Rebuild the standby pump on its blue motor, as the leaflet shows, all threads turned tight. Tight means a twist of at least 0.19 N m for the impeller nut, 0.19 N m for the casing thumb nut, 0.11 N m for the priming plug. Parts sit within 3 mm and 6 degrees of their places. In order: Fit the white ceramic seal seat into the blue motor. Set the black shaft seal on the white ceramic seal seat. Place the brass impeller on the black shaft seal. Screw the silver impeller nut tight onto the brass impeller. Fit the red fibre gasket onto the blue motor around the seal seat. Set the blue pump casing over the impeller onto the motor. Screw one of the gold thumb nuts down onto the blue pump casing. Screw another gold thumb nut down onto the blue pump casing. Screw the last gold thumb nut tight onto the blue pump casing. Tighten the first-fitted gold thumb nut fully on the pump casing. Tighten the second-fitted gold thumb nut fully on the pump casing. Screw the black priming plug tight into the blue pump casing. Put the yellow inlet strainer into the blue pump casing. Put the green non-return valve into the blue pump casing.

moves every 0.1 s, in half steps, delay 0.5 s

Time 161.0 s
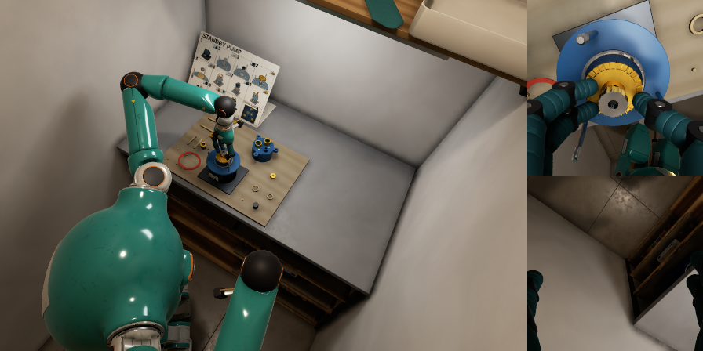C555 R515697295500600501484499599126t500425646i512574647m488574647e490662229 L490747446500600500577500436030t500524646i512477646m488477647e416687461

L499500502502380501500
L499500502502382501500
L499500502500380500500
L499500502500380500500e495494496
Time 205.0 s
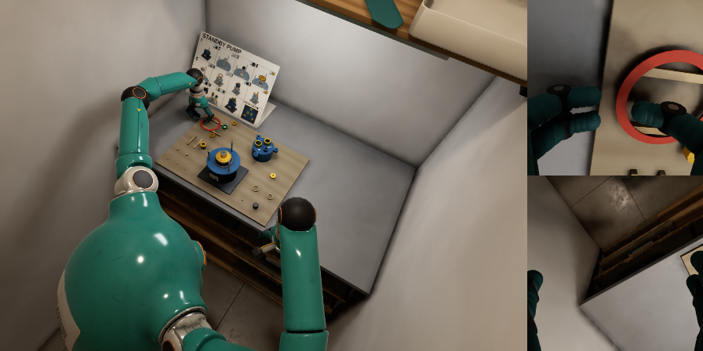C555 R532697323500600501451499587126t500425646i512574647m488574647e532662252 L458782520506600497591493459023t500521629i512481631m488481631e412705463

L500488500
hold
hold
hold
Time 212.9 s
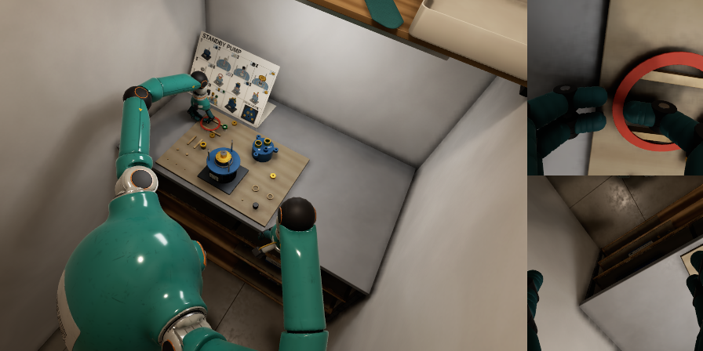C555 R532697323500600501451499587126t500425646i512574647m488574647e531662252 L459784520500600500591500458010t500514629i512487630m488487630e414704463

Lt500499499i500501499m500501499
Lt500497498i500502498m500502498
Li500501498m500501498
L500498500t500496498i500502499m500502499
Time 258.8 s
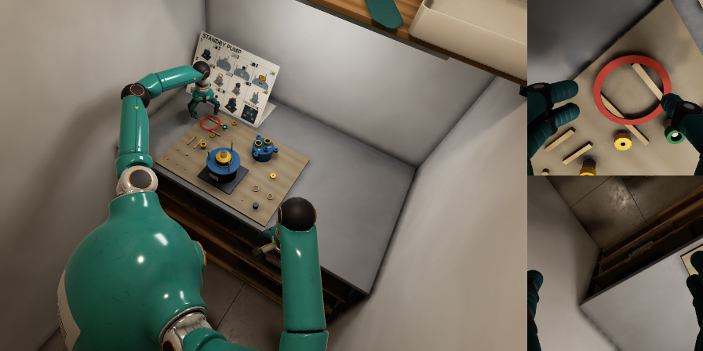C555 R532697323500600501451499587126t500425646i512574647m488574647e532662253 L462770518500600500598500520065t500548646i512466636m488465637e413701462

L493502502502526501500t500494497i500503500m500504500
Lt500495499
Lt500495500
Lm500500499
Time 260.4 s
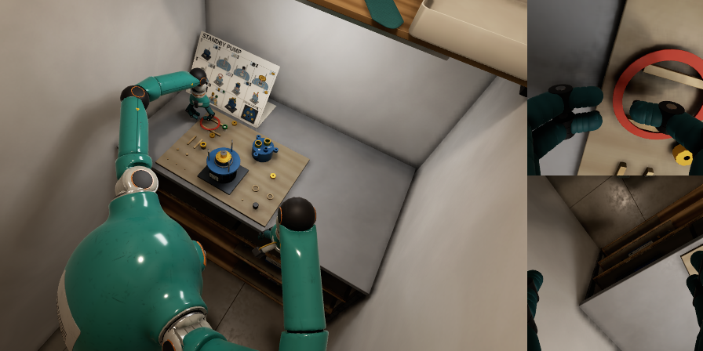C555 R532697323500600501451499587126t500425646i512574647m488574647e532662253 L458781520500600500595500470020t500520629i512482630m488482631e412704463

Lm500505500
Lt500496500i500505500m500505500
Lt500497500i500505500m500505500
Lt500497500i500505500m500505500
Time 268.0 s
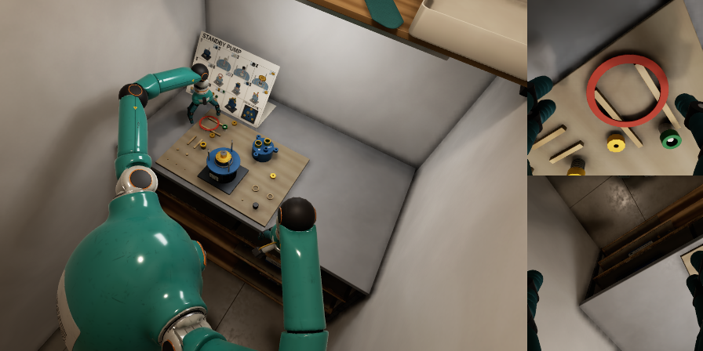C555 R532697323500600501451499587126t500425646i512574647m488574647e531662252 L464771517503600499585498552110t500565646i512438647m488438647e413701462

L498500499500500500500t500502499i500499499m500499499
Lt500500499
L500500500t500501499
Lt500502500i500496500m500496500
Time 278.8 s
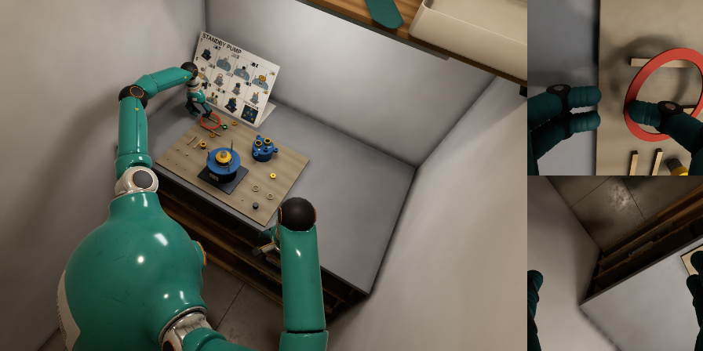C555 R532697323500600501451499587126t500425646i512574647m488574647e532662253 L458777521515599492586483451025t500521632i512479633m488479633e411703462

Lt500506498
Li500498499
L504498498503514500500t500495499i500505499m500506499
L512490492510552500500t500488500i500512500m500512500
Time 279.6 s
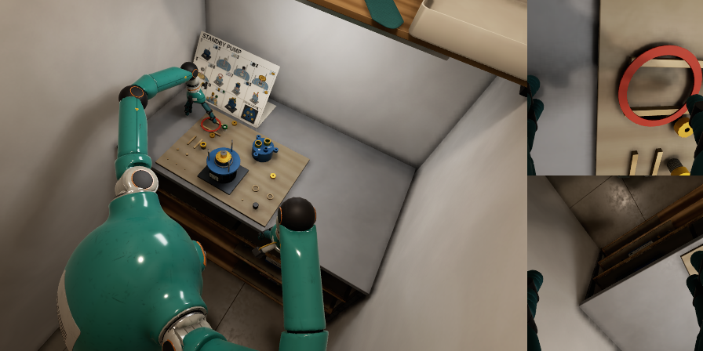C555 R532697323500600501451499587126t500425646i512574647m488574647e532662253 L458777520515599493584483448126t500573646i512428647m488428647e411703462

L523480488512606507500t500499499i500503499m500504499e513492500
L526480487511606509500t500497499i500502499m500503499
L522484489509592508500t500499500i500499500m500499500
L511492493503554505500t500495501i500503501m500503501
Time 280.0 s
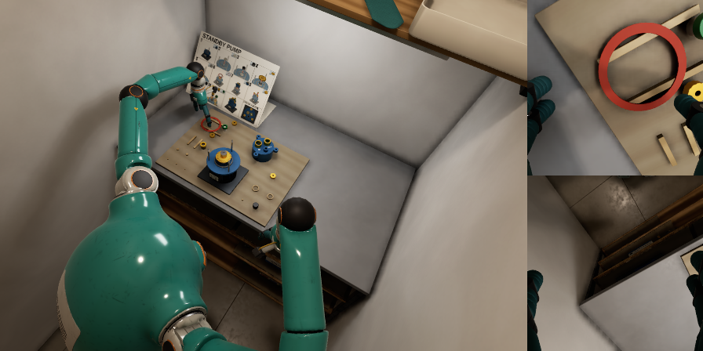C555 R532697323500600501451499587126t500425646i512574647m488574647e532662253 L463773518509600496530494405112t500564646i512434647m488435647e411702462

Lt500501500i500500499m500501500
L500500500t500498500i500503500m500504500
Lt500502499i500499499m500499499
Lt500500499i500501500
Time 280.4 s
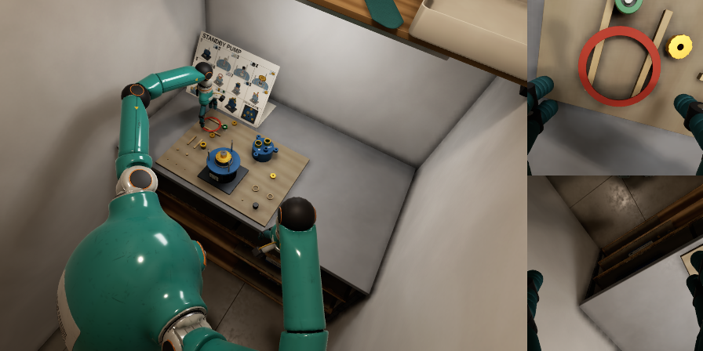C555 R532697323500600501451499587126t500425646i512574647m488574647e532662253 L467769515501600501457501410105t500562646i512438647m488440647e414701462

Lt500503500i500497500m500495500
Lt500506501i500494501m500494501
Lt500510501i500492501m500493501
Lt500510500i500490500m500492501
Li500492499
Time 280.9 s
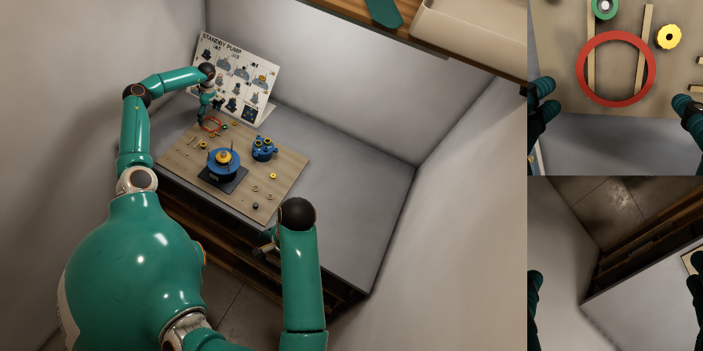C555 R532697323500600501451499587126t500425646i512574647m488574647e532662253 L468769515500600501450501413103t500561646i512440647m488441646e414701462

Lm500494499
Lt500502500m500496499
Li500499500
L499500502500496500500t500494500i500506500m500505500
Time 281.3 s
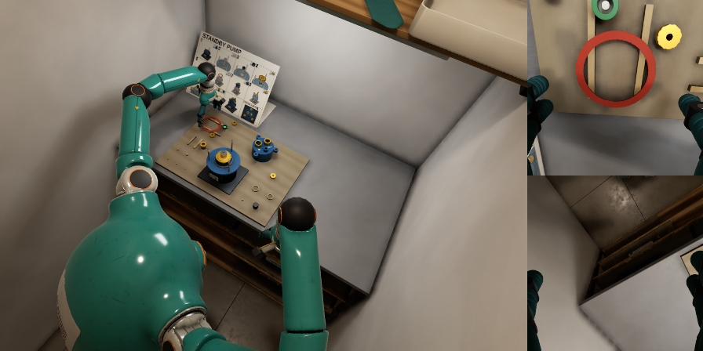C555 R532697323500600501451499587126t500425646i512574647m488574647e532662252 L468769515500600501450501413118t500569646i512433647m488434647e414701462

L496502502500478500500t500488500i500513500m500512500
L495504503500462500500m500512500
L493504505500454500500t500491499i500511499m500511499
L492502507500454500500t500493500i500512500m500511500
L491502505500454500500t500494500i500512500m500511500
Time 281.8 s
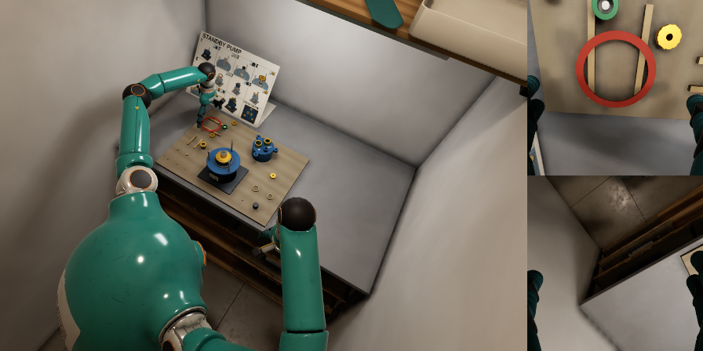C555 R532697323500600501451499587126t500425646i512574647m488574647e532662252 L468769515500600501450501413126t500575646i512426646m488427647e414701462

L492502504498454499500t500494500i500513500m500512500
L493502505498454499500t500494500i500512495m500512497
L493502505500456500500t500493499i500512490m500512492
L493504505499456502500t500492500i500513485m500513486
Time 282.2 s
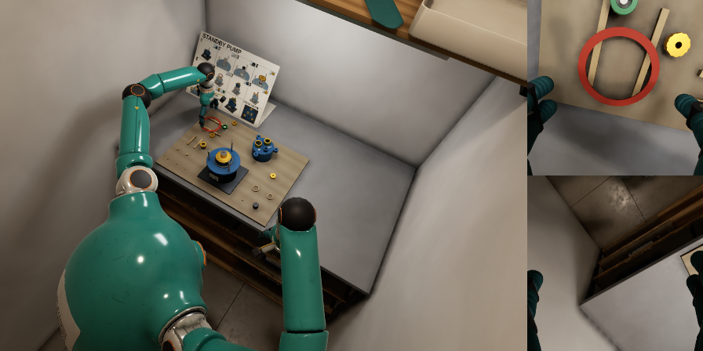C555 R532697323500600501451499587126t500425646i512574647m488574647e532662252 L467769516500600501476501403102t500561646i512442646m488442647e414702462

L492504504499454502500t500491498i500511489m500511487
L492504504500454500500t500490494i500511494m500510492
L493502505500454500500t500490490i500510498m500510496
L493502505500454500500t500489487i500511499m500509499
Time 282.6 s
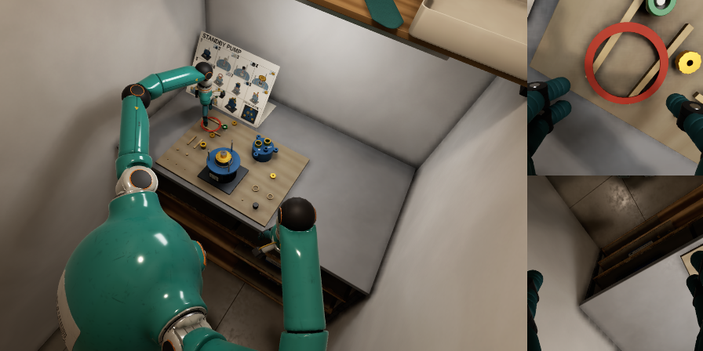C555 R532697323500600501451499587126t500425646i512574647m488574647e532662252 L465770517501600500510500401079t500554646i512458644m488456645e413702462

L493504505500456500500t500489489i500506499m500506499
L492504504498456499500t500491494i500505500m500505500
L493502505498456499500t500493497i500503500m500505500
L492502507500454500500t500494499e503494500
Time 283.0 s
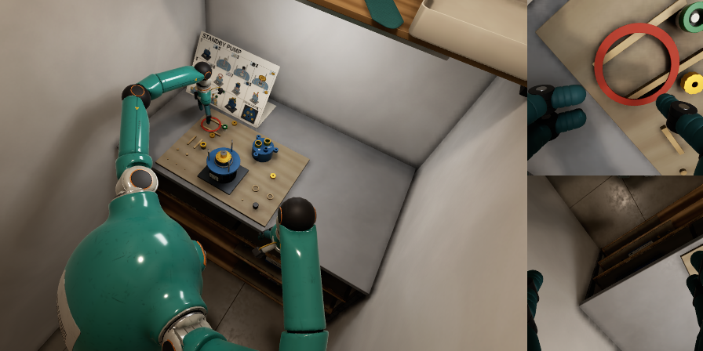C555 R532697323500600501451499587126t500425646i512574647m488574647e532662252 L463771518500600501543500410053t500542642i512472631m488471632e413702462

L493504505499460502500t500493500
L496500502500478500500t500497500m500500499
Lm500501500
hold
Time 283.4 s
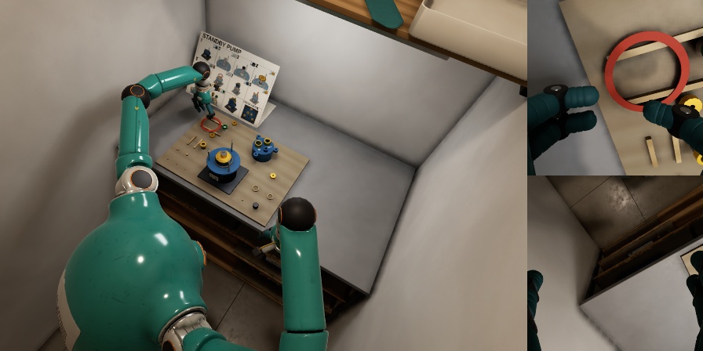C555 R532697323500600501451499587126t500425646i512574647m488574647e532662252 L462771519501600500570500429032t500529630i512480631m488479631e413702462

L500500500500500500500t500498499i500502499m500502500
L500508500t500499500i500501500m500501500
L500526500t500497499i500502499m500501499
L500542500t500497500i500499500m500499500
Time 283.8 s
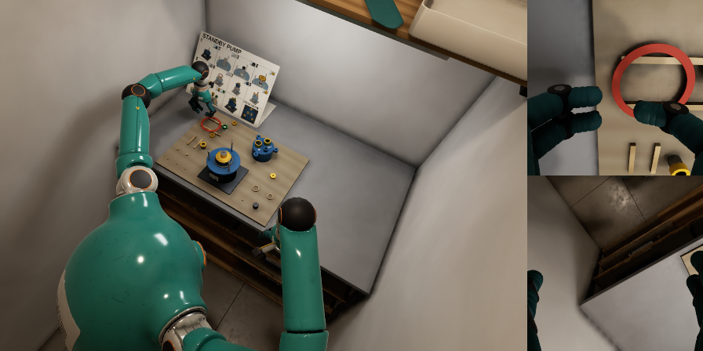C555 R532697323500600501451499587126t500425646i512574647m488574647e532662253 L461772520500600500585500447024t500523629i512482631m488482630e413701462

L500546500
L500540500
L500530500t500499501
L500520500
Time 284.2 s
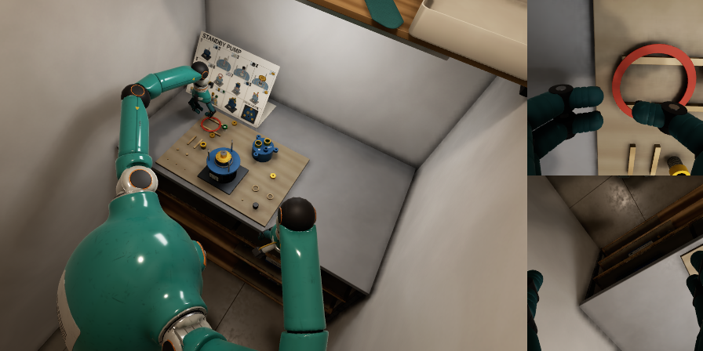C555 R532697323500600501451499587126t500425646i512574647m488574647e532662253 L460774520500600500585500447021t500522629i512483630m488483630e413702462

L500510500
hold
hold
Lt500495499i500505500m500505500
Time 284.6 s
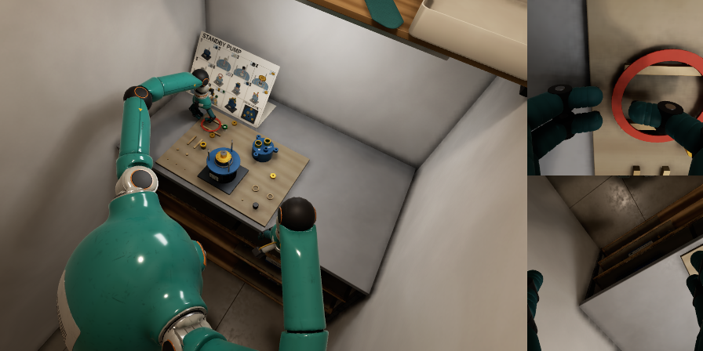C555 R532697323500600501451499587126t500425646i512574647m488574647e532662253 L460782520500600500585500447020t500519629i512482630m488482630e414705463

Lt500495499
Lt500495500
Li500505500m500505500
Lt500497500i500505500m500505500
Lt500497500i500505500
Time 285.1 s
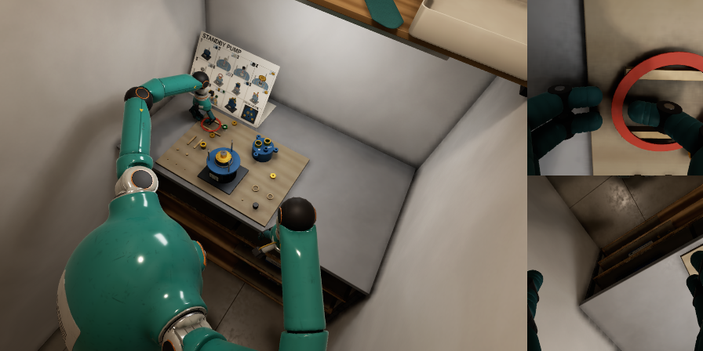C555 R532697323500600501451499587126t500425646i512574647m488574647e532662253 L460784520500600500585500447018t500518630i512483630m488483630e415705463

Lt500496500i500505500m500505500
Lt500496500i500505500m500505500
Lt500501500i500501500m500501500
Lt500499498i500501498m500501498
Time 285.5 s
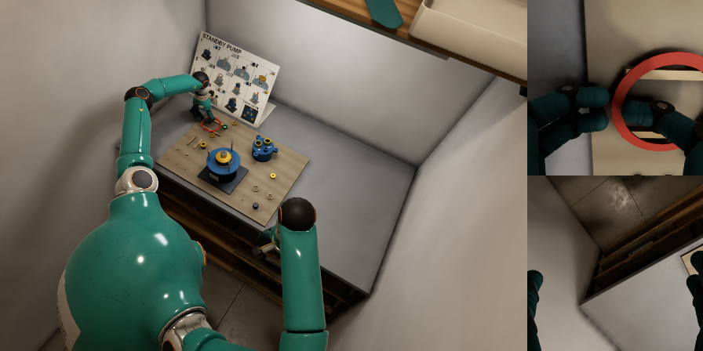C555 R532697323500600501451499587126t500425646i512574647m488574647e532662253 L460784520500600500585500447007t500513630i512489630m488489630e415705463

L500500500t500498497i500502497m500502497
L500492500t500497498i500502498m500501498
L500480500t500497499i500503499m500502499
L500470500
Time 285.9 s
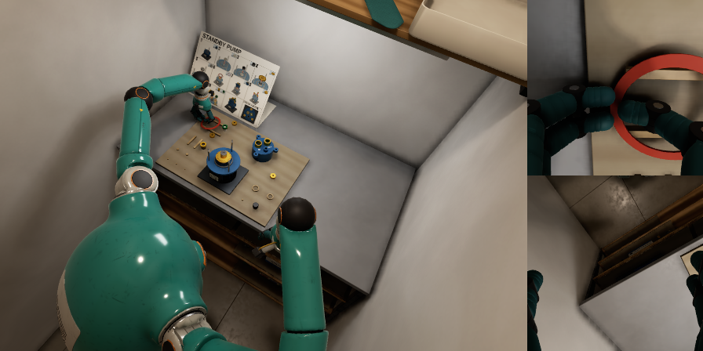C555 R532697323500600501451499587126t500425646i512574647m488574647e532662253 L460784520500600500585500447002t500511630i512492632m488492632e415705463

L500468500
L500480500
hold
hold
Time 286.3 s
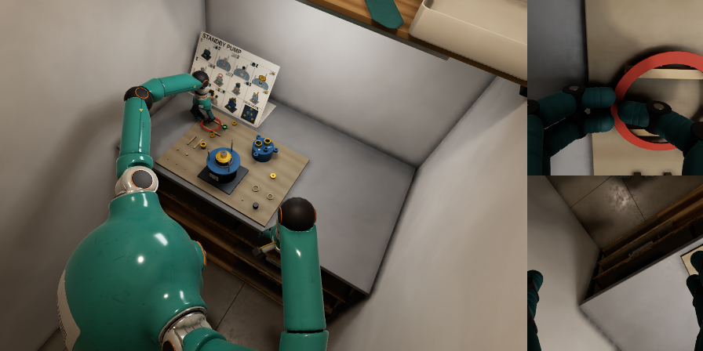C555 R532697323500600501451499587126t500425646i512574647m488574647e532662253 L460782520500600500585500447001t500511629i512492630m488492630e414704463

L497498507498500496500
L492494514497500495500
L493496512498500496500
hold
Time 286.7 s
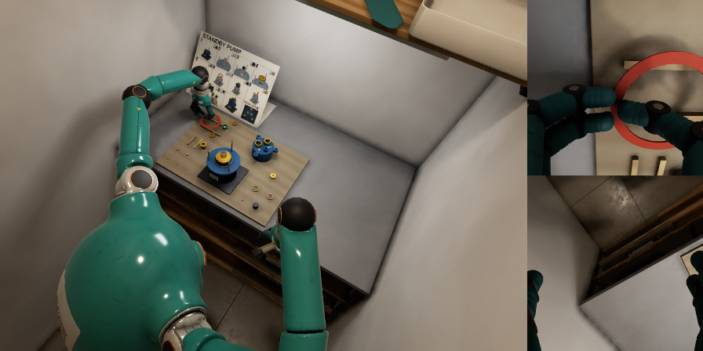C555 R532697323500600501451499587126t500425646i512574647m488574647e532662253 L460777520500600500585500447001t500511629i512492630m488492630e413703463

hold
hold
L498510499
L497518497
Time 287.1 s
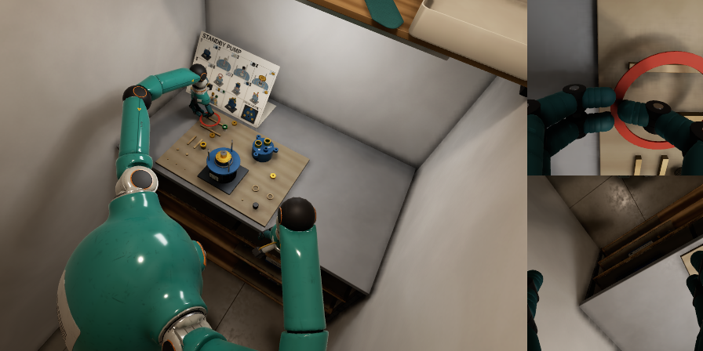C555 R532697323500600501451499587126t500425646i512574647m488574647e532662253 L459776522503600499585497447001t500511629i512492630m488492630e414704463

L498522499
L500520500
L500518500
L499514502
hold
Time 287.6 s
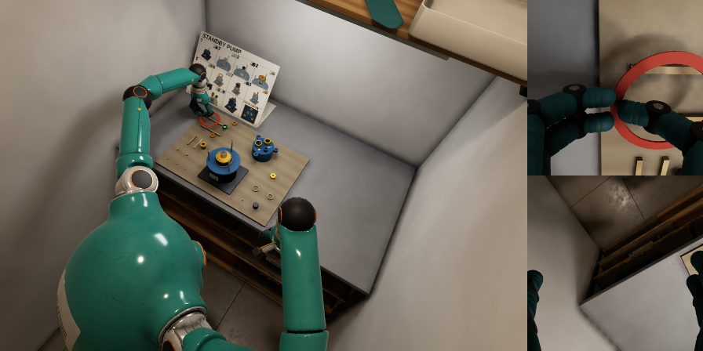C555 R532697323500600501451499587126t500425646i512574647m488574647e532662253 L459778522503600499585497447001t500511629i512492630m488492630e414704463

L500502500
hold
hold
Lt500498499i500502499
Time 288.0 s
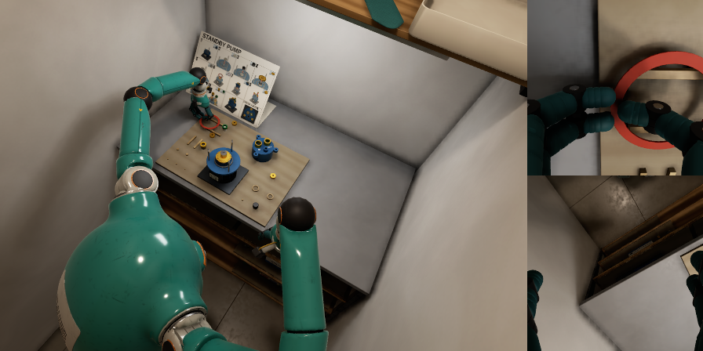C555 R532697323500600501451499587126t500425646i512574647m488574647e532662253 L459782522503600499585497447001t500511629i512492630m488492630e414705463

Lt500499500i500501500m500501500
Lt500501500i500499500m500499500
Lt500502500i500498500m500497500
Lt500504500i500496500m500496500
Lt500505500i500495500m500495500
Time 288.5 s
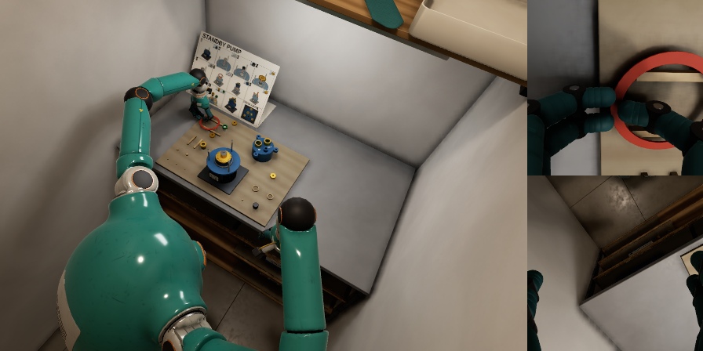C555 R532697323500600501451499587126t500425646i512574647m488574647e532662253 L459783522503600499585497447001t500511629i512492630m488492630e414705463

Lt500507500i500491500m500491500
Lt500506500i500492500
hold
hold
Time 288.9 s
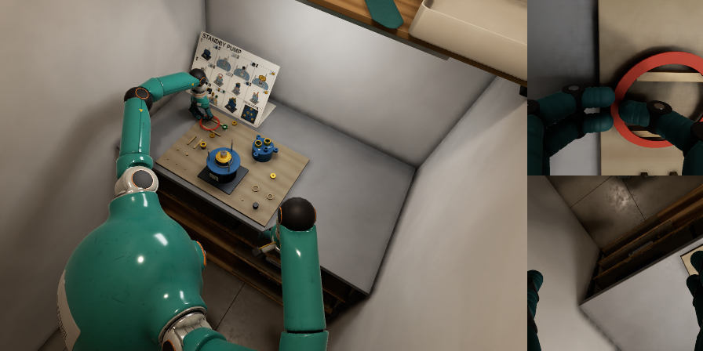C555 R532697323500600501451499587126t500425646i512574647m488574647e532662253 L459783522503600499585497447005t500513629i512491630m488490630e414705463

hold
hold
L500498500
L500490500
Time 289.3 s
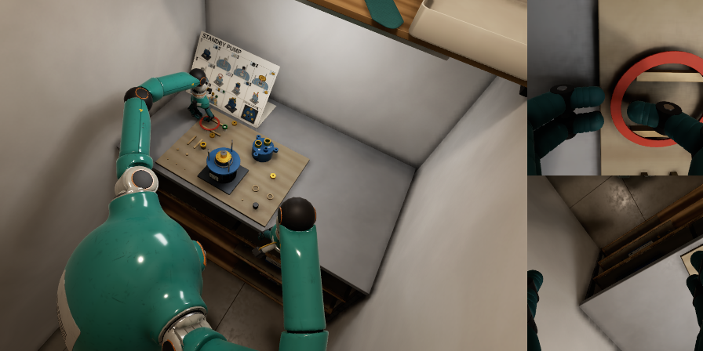C555 R532697323500600501451499587126t500425646i512574647m488574647e532662253 L459783522503600499585497447020t500519629i512482630m488482630e414705463

L500480500
L500474500
L500472500
L500482500
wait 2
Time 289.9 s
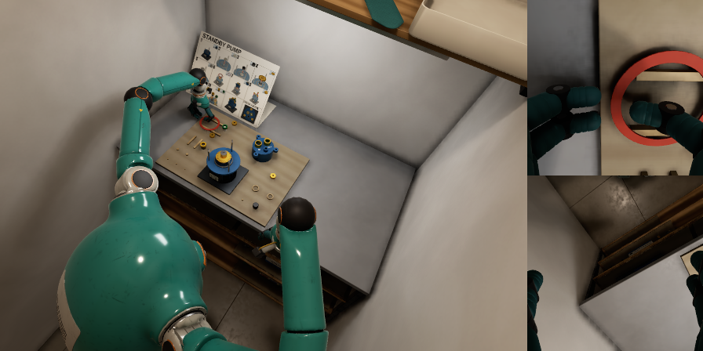C555 R532697323500600501451499587126t500425646i512574647m488574647e532662253 L459781522503600499585497447022t500520629i512481630m488481630e414705463

hold
Lt500506506i500494506m500493506
Lt500521515i500477515m500477515
Lt500539517i500458517m500457517
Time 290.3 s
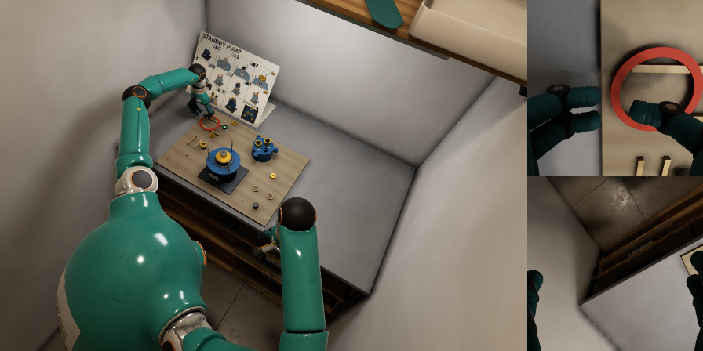C555 R532697323500600501451499587126t500425646i512574647m488574647e532662253 L459777522503600499585497447022t500520629i512481630m488481630e413704463

Lt500544510i500453509m500453509
Lm500467502
Lt500520498i500483498m500484498
hold
hold
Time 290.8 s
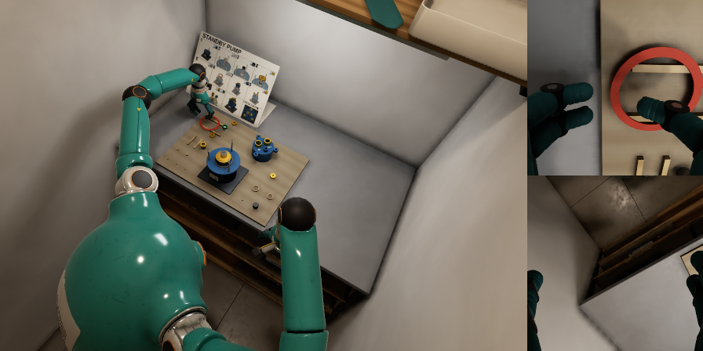C555 R532697323500600501451499587126t500425646i512574647m488574647e532662253 L459777522503600499585497447063t500540644i512460645m488460645e413704463

L509492495503542500500t500496500i500505500m500504500
L517484488504584501500t500488500i500512500m500512500
L521480486504602501500t500488500i500512500
L521482486504602501500i500503500m500503500
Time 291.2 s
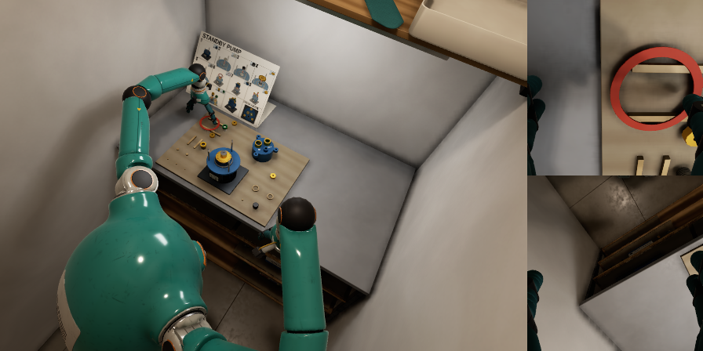C555 R532697323500600501451499587126t500425646i512574647m488574647e532662253 L459777522503600499585497447126t500574646i512426647m488427647e413704463

L521482486504604501500t500499500i500501500m500500501e506490499
L521482486503604503500t500503500i500503500m500502500
L521480486503602503500t500500499
L520484488502596501500t500497499m500502499
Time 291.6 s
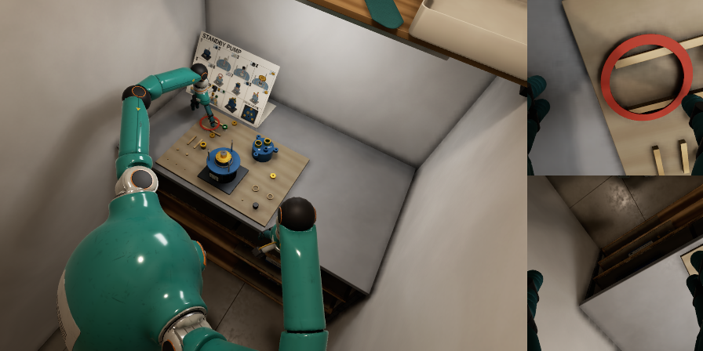C555 R532697323500600501451499587126t500425646i512574647m488574647e532662253 L462774520502600500549498413111t500565646i512437647m488437647e413703463

L512490492502560501500t500498500i500501500m500499500
L505498497500522500500t500495501i500503500m500502500
L500500500t500500501i500501500m500501500
Lt500496500i500503500m500504500
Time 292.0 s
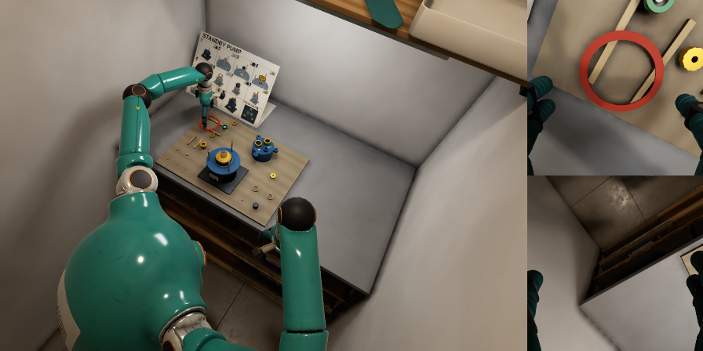C555 R532697323500600501451499587126t500425646i512574647m488574647e532662253 L467770517501600501475501403108t500565646i512439647m488439647e414702463

Lt500500499i500499500m500500499
Lt500502500i500496500m500498500
Lt500508500i500492500m500492500
Lt500512500i500489500m500488500
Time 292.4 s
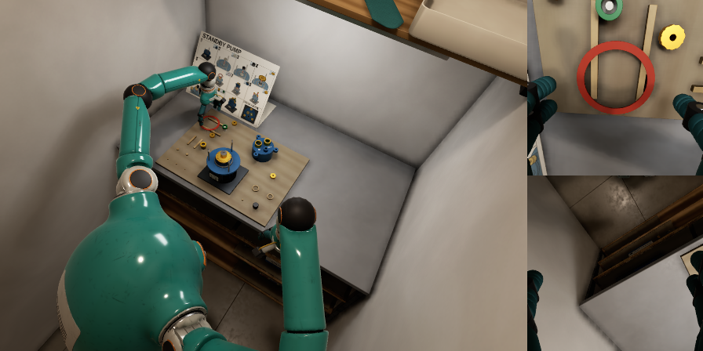C555 R532697323500600501451499587126t500425646i512574647m488574647e532662253 L468769516501600501450501413102t500560646i512442647m488440647e415702463

Lt500511500i500489500m500493501
Li500492500m500495500
Lt500503500i500496500m500496500
Lt500502500
hold
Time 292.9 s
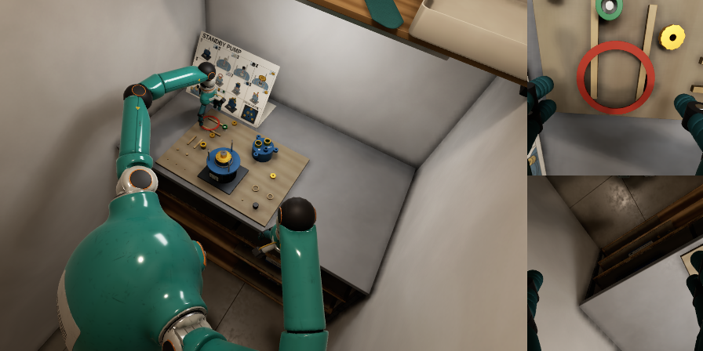C555 R532697323500600501451499587126t500425646i512574647m488574647e532662253 L468769516501600501450501413115t500567646i512435647m488434647e415702463

L500500500500496500500t500496500i500504500m500504500
L496500502500482500500t500488500i500512500m500512500
L492502504500466500500
L491502505500456500500t500491499i500510499m500510499
L491504505500454500500t500493499i500510499m500510499
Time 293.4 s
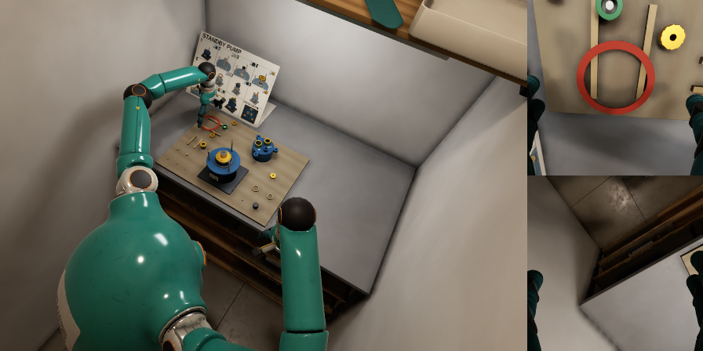C555 R532697323500600501451499587126t500425646i512574647m488574647e532662253 L468769516501600501450501413126t500575646i512426647m488426647e415702463

L492504504500456500500t500494500i500511500m500511500
L490502502497456500500t500494500i500512500m500512500
L490502502497456500500t500494500i500513498m500513498
L492502504500456500500t500493500i500512494m500512494
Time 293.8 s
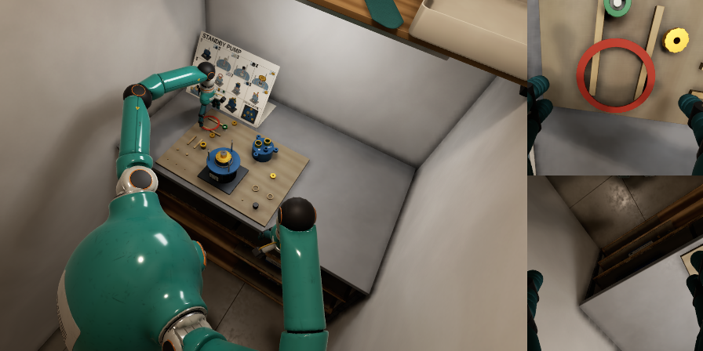C555 R532697323500600501451499587126t500425646i512574647m488574647e532662253 L467769516501600501466501406109t500564646i512438647m488438647e414702463

L491502505500456500500t500492500i500513488m500513488
L491502505500456500500t500491499i500512486m500512486
L489504504500456500500t500491496i500511490m500511490
L489504504500454500500t500491492i500510495m500510495
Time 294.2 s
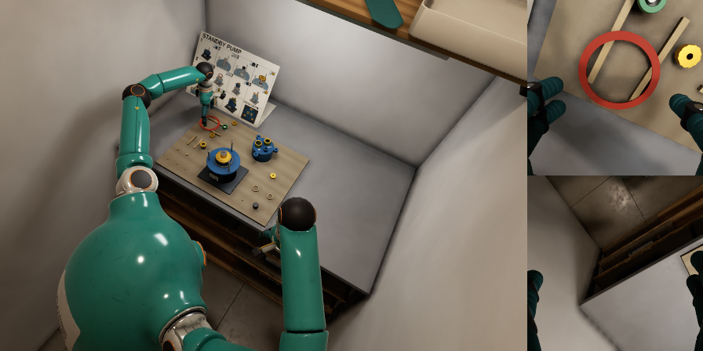C555 R532697323500600501451499587126t500425646i512574647m488574647e532662253 L465770517500600500499500400089t500556646i512451647m488451647e414702462

L492502504500454500500t500490488i500510498m500509498
L492502504500456500500t500488487i500506499m500506499
L492502504499456502500t500490491i500505500m500505500
L491502505497456500500t500492496i500505500m500505500
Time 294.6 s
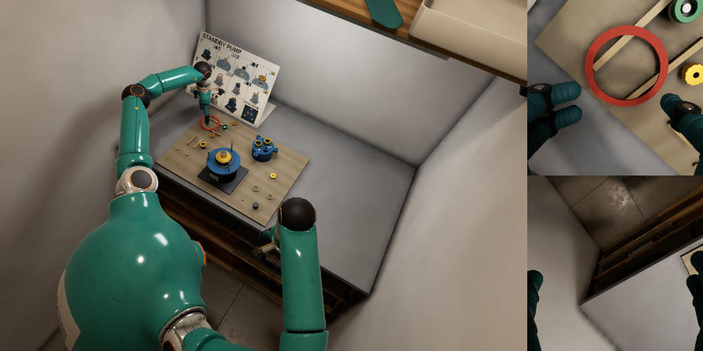C555 R532697323500600501451499587126t500425646i512574647m488574647e532662253 L463770518500600501531500405062t500547645i512468634m488468633e413702462

L492504504498456499500t500494499e500496500
L489504504500456500500t500495500e497492497
L490502502500456500500t500495500i500499500m500499500
L492502504500460500500t500497499i500501499m500501499
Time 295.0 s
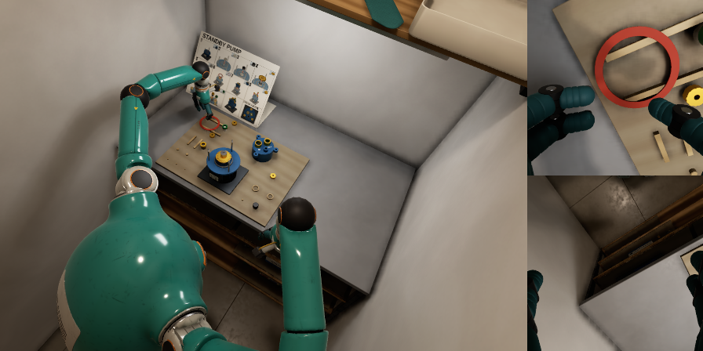C555 R532697323500600501451499587126t500425646i512574647m488574647e532662253 L461771519500600501558500418041t500535634i512477630m488477630e412702462

L495502503500474500500t500497500i500501500m500501500
Lt500499500i500501500m500501500
Lt500497499i500503499m500502499
Lt500499500i500501500m500500501
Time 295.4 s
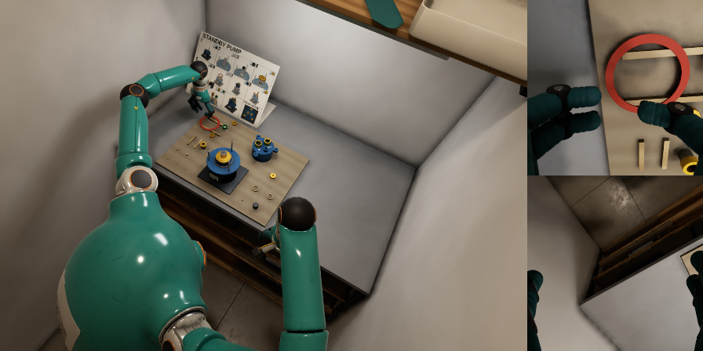C555 R532697323500600501451499587126t500425646i512574647m488574647e532662253 L459771520500600500584500445026t500525629i512482630m488481630e412701462

L500502500t500497500i500499500
L500520500i500500501m500501500
L500540500i500499501m500501500
L500546500m500500499
